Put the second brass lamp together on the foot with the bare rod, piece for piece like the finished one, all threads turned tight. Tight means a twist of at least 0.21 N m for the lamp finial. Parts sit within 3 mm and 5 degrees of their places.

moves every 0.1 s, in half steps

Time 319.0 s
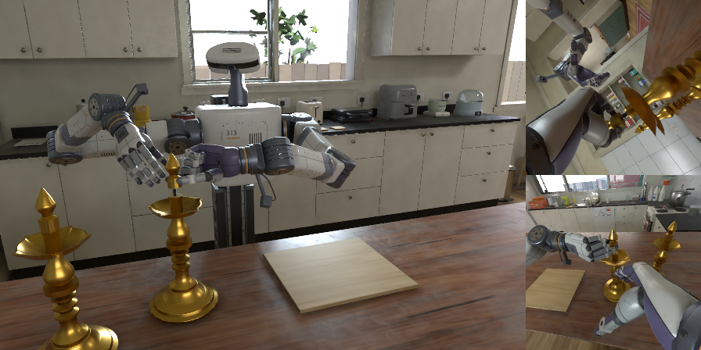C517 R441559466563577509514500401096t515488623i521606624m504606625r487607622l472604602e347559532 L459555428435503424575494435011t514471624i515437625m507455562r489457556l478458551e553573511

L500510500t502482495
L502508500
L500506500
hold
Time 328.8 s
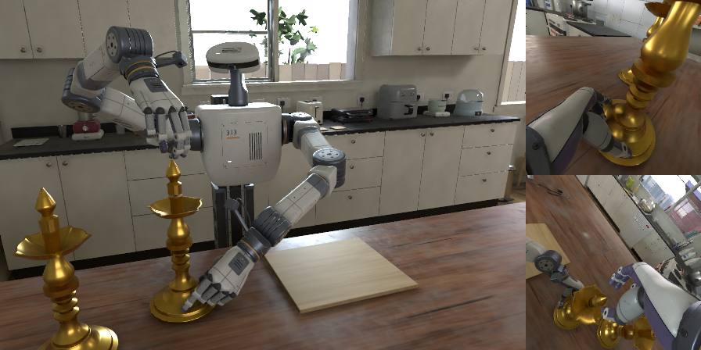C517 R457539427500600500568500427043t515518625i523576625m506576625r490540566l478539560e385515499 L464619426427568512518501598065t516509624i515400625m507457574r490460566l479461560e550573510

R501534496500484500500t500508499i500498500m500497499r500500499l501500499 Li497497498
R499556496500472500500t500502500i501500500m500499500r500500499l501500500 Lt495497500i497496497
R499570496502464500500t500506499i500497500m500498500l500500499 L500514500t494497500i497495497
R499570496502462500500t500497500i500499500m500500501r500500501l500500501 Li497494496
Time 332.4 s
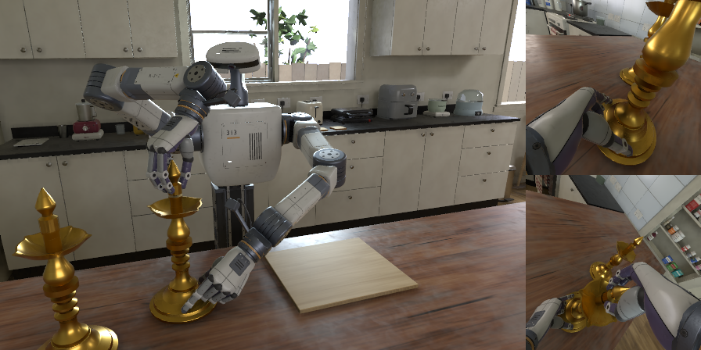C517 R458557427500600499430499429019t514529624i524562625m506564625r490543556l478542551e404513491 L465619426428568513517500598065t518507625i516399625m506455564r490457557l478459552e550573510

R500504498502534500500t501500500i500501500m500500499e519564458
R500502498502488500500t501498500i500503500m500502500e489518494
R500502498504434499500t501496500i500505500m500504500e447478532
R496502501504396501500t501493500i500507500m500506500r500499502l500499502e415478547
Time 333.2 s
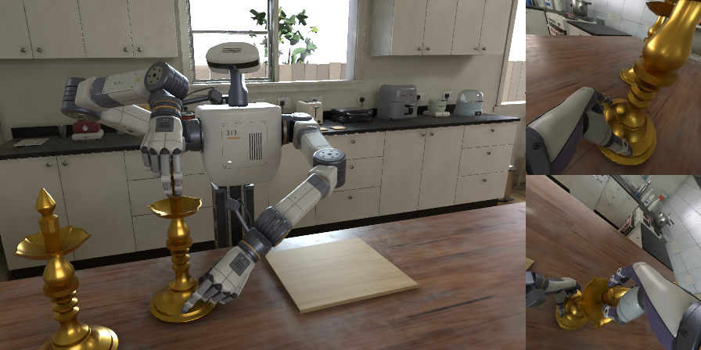C517 R458558427498600501523501403035t515521624i524571626m506572625r490540562l479539556e385521495 L465619426428568513518500598065t518507625i516399625m506455564r490457557l478459552e550573511

R499500496500386498500r500500502l500500503
R497500496500390498500
R497502494502390498500r500500502l500500502
R497502494502390498500r500500502
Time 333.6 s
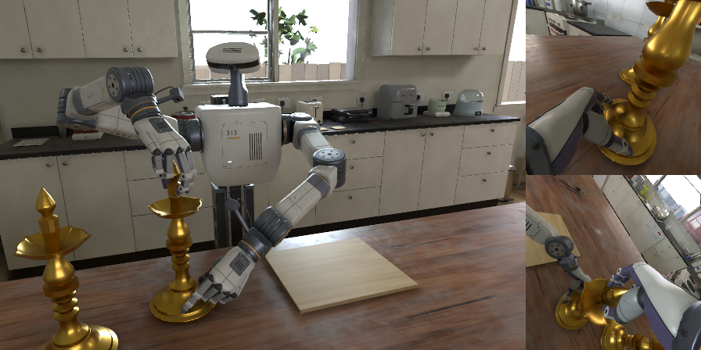C517 R458558427498600500583501444035t515521624i524571626m506572625r490540564l478539559e380527495 L465619426428568513517500598065t518507625i516399625m506455564r490457557l478459552e550574510

R497504496502390498500r500500502
R500504498502388498500t500505500i500494500m500495500r500500502e566500458
R499502496502384500500e594484455
R501498496502392498500t500505500i500494500m500495500
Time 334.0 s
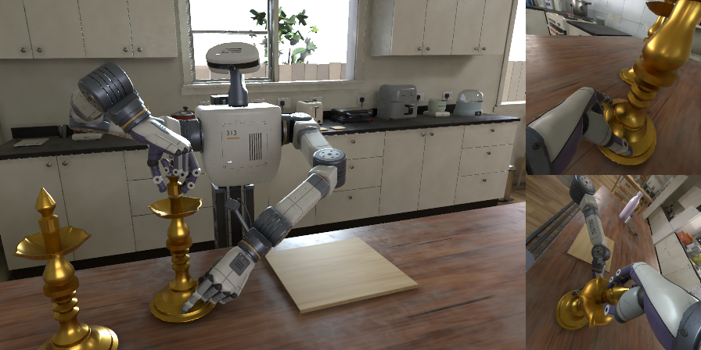C517 R457558427499600500600501509028t515525624i524567626m506568625r490540566l478539559e392528488 L465619426428568513517500598065t518507625i516399625m506455564r490457557l478459552e550574510

R502500498502430498500t500504500i500496500m500495500
Rt500501500
R496502499500494502500t501510497i499495498m500496498r500500499l501500499
Rt502519494i498491496m500494496r500500497l501500497
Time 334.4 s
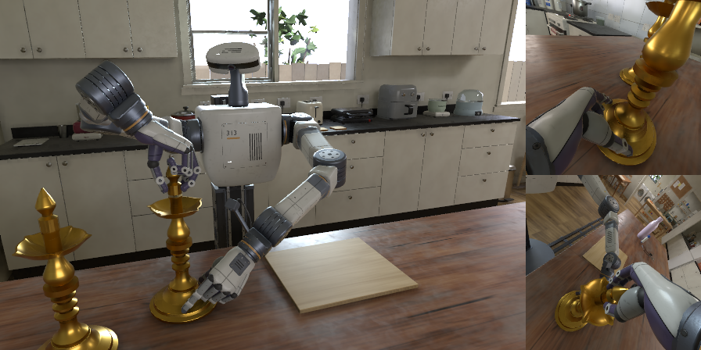C517 R458558427500600500592500539021t515528624i524564625m506563624r490540566l479539559e401529483 L465619426428568513517500598065t518507625i516399625m506455564r490457557l478459552e550574510

R500502498i498490497m500494497
R500502498500528500500t503520493i498488496m500493497r500500497
R500500498500572500500t503525491i498485495m500491497r500500497l501500498
R498500498500604500500t504528489i498485494m499491496l501500498
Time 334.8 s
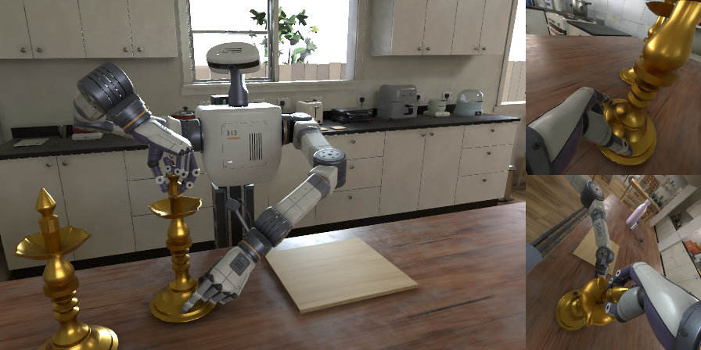C517 R458558427499600500598501519018t514529623i524563625m506562623r490540562l479539556e395528486 L465619426428568513518500598065t518507625i516399626m506455564r490457557l478459552e550574510

R498500498500616500500t503520494i498489496m499495498r500500497l500500498
R500502498498614498500t504519495r500500497l500500498
R502500500498608498500l500500498
R502500500498604498500t505517495i498490497r500501497l500501498
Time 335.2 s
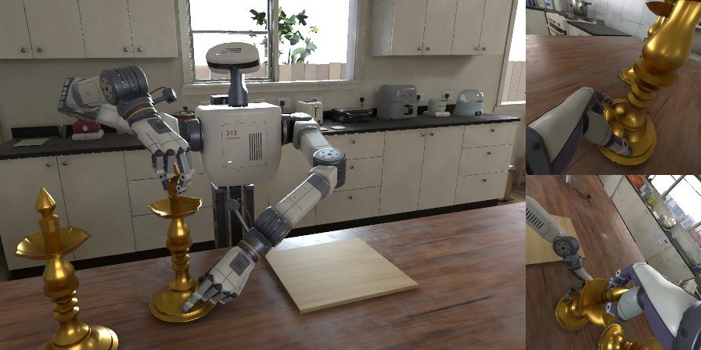C517 R457558427499600500579501438018t513529624i524563625m505562624r490540559l479540553e382521498 L465619426428568513517500598065t518507625i516399626m506455564r490457557l478459552e550574510

R502502498500604498500t505515495i498491497m500496498l500501498
R502502498500604500500t506514496m500497499
R502502498500606500500t506513496i499492498r500501499l500501499
R502502498498610502500t506517495i499489497m500495498e567442503
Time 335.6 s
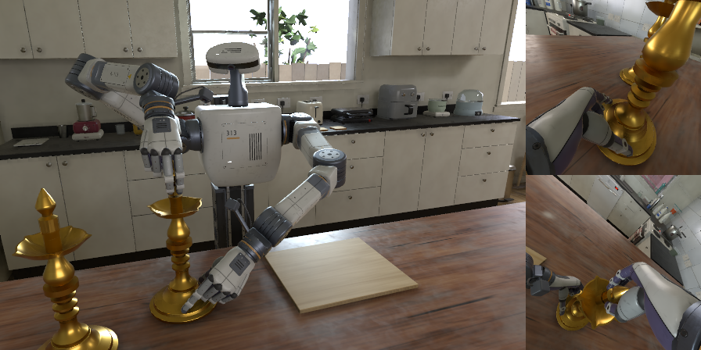C517 R457558427500600501519501402019t513529624i524563625m505563624r490541557l478541551e387506504 L465619426428568513518500598065t518507625i516399625m506455564r490457557l478459552e550574511

R502502498498614502500t506518495m500494498r499502499l500501499e567480474
R501502496498614502500t506519495i498486496m500492498e568510450
R501502496500602502500e566524446
R504502497500582502500t506517495i498488496m500493498e553540444
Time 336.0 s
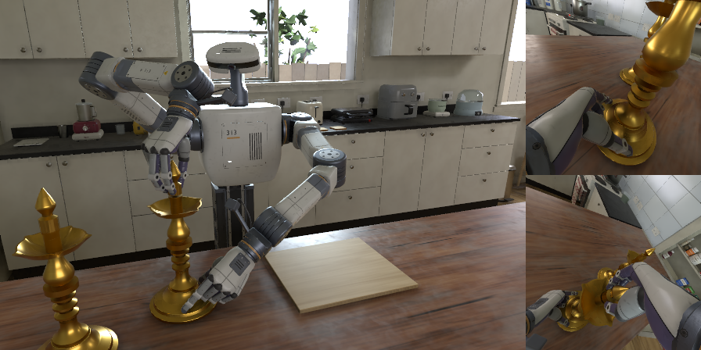C517 R457558427500600500449500414018t513529624i524563626m505562624r490543556l478542551e400506497 L465619426428568513517500598065t518507625i516399625m506455564r490457557l478459552e550573511

R504502497500570502500t505514496i498491497m501496498e543570434
R504502497500558500500t503508498i499495499m500498499e533586433
R501502496502538500500t500501500i500499500m500499500e522570452
R501502496502498500500t500498500i500501500m499501500
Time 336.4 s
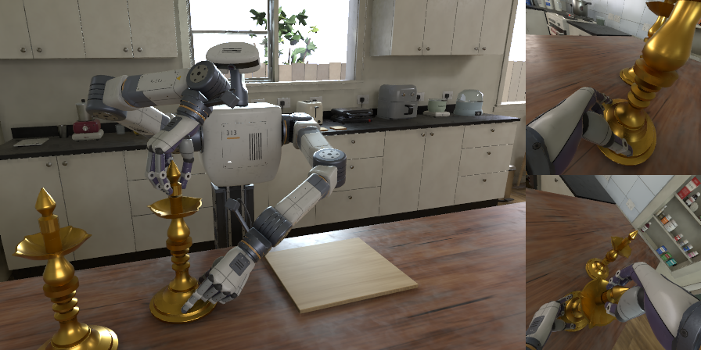C517 R457558427500600499424500435021t512528624i525564626m505563625r490543556l478542551e405519486 L465619426428568513518500598065t518507625i516399626m506455564r490457557l478459552e550573511

R501502496502444502500t501496500i500504500m500503500e457484524
R500504498502402502500t502493500i500509500m500507500r500499502l500499501e423472546
R498502500502384500500t502493500i499508500m501508500r500499504l500499504
R498502500502382500500t502497500i499504499m501506500l501498506
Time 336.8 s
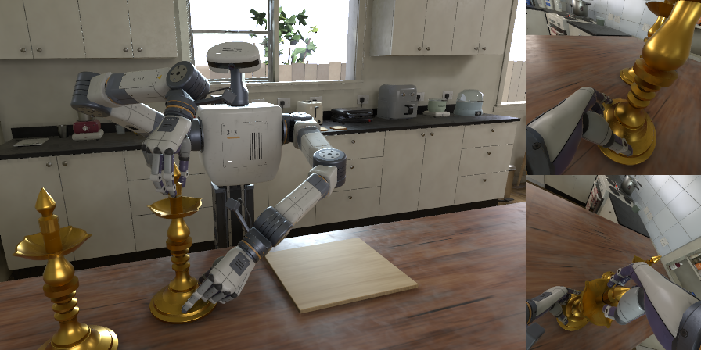C517 R458558427499600501478500402036t514521624i524572626m506571625r490542559l478541553e394517492 L465619426428568513517500598064t518506625i516399626m506455564r490457557l478459552e550573511

R497502496500380500500m501502500r500499506l500500504e418532532
R497502496500382500500l500500503e436524529
R498500498500384498500r500499505
R497500496500388498500r500500502l501500502
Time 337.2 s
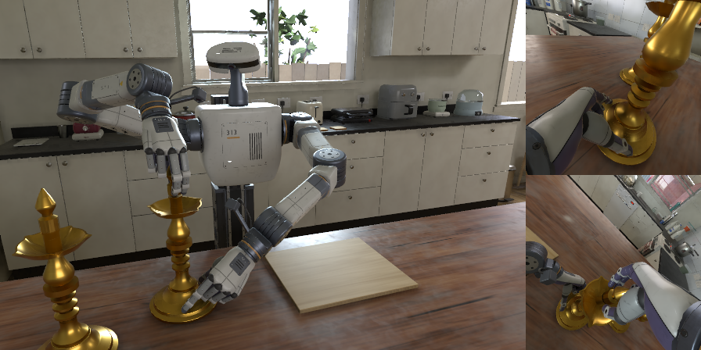C517 R458558428499600500554501416035t515521624i524572625m506572625r490540565l478540557e381523497 L465619426428568513517500598064t518506625i516399626m506455564r490457557l478459552e550573511

R497502494502390498500r500500502
R497502494502390498500
R499502496502388498500l500499501
R499504496502388498500t500504500i500497500m500496500l500499501e562506459
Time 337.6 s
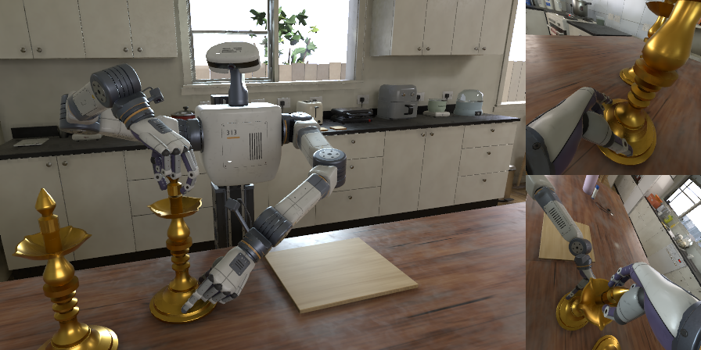C517 R458558427499600500597501475035t515522624i524572625m506572625r490541566l478540559e383530492 L465619426428568513517500598064t518506625i516399626m506455564r490457557l478459552e550573511

R499504496500384500500
R499500496500386500500t500504500i500496500m500496500
R502502498502420500500t500504500i500497500m500496500
R500502498502464500500i500497500m500496500
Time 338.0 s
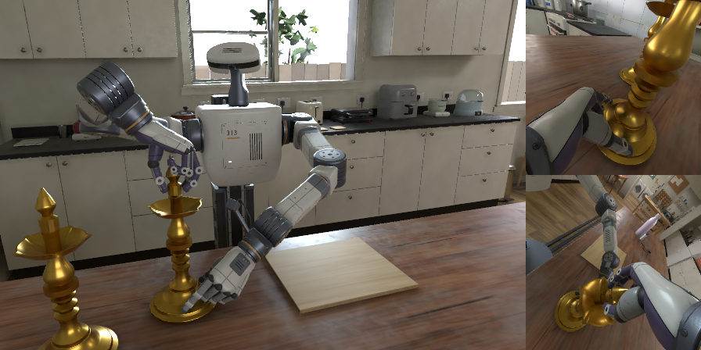C517 R458558427500600500593500537026t516525624i524567625m506566625r490540566l478539559e400530483 L465619426428568513518500598064t518507625i516400626m506455564r490457557l478459552e550573511

Rt500499500i500497500m500496500
Rt499500500i500499500m500501500
Rt501510498i500497500m500497499r500500499
Rt502527491i499490497m499489495r500500497l501500498
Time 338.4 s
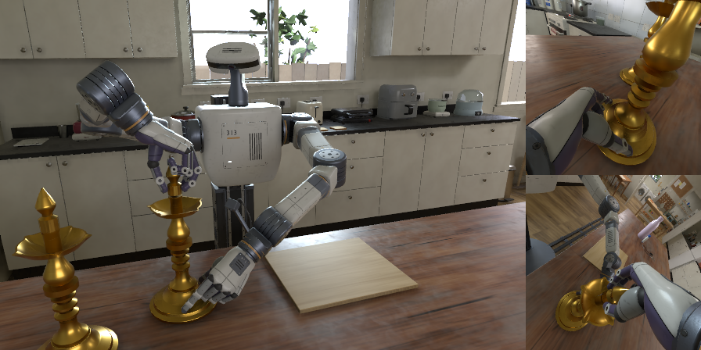C517 R458558427499600500592501539022t515527624i524564625m506564625r490540566l478539559e401530483 L465619426428568513518500598064t518506625i516400626m506455564r490457557l478459552e550573511

Rt504539483i498483494m499482492
R499504496r500500497l501501497
Rt504534485r500500497
Rt503530487i497487495m499484493l501500498
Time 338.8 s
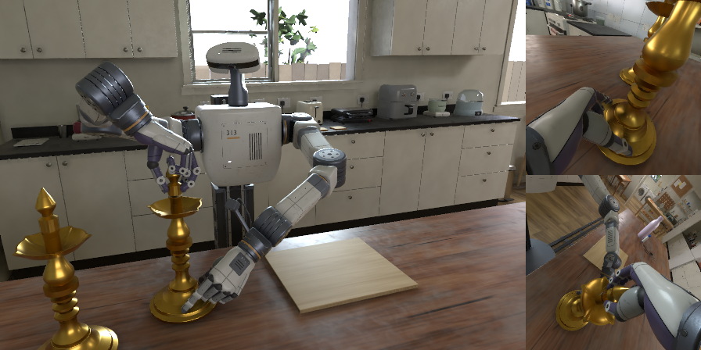C517 R457558427500600500592500538018t516530624i524563624m506564624r490540562l479540556e401530483 L465619426428568513517500598064t518506625i516400626m506455564r490457557l478459552e550573511

Rt502526490i498489496m499487495r500500497l500500498
Rt501522492i498491497m499489496l500500498
Rt501519494i499492498m500490497r500501497l500500498
R502504498500520500500t501516495i499494498m500491497r500501497l500501498
R501504496500562500500t500515496i499495499m500492497l500501498
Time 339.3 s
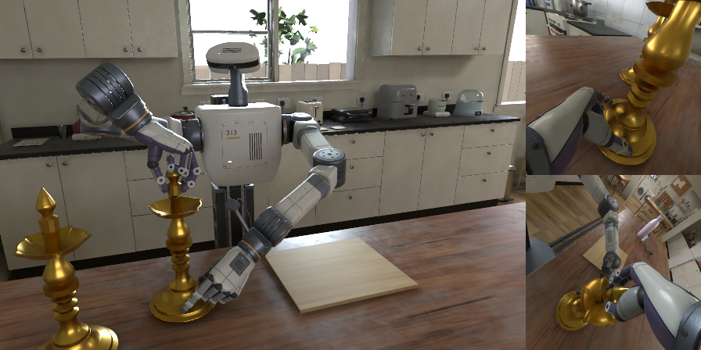C517 R457558427499600500594501535019t516529624i524563625m506563625r490541558l478540553e400530483 L465619426428568513517500598064t518506625i516400626m506455564r490457557l478459552e550573511

R501504496500598500500t500514496i499496499m500493498r500501498e410470554
R499504496500616500500l500501499
R500504498500616498500r500501499
R499504496498610498500m500493497r499501499
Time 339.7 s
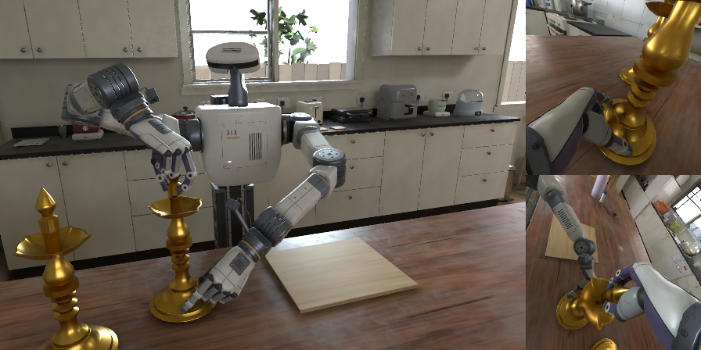C517 R457558427499600500594501465020t515529624i524563625m506564625r490542556l478542551e384524494 L465619426428568513517500598064t518506625i516399626m506455564r490457557l478459552e550574510

R499504496498604498500
R501504496500600498500t501515496m500492497e500448535
R501504496500596498500t502516496i499495499r500501500
R501504496500600500500t502518495i499494498m499491497
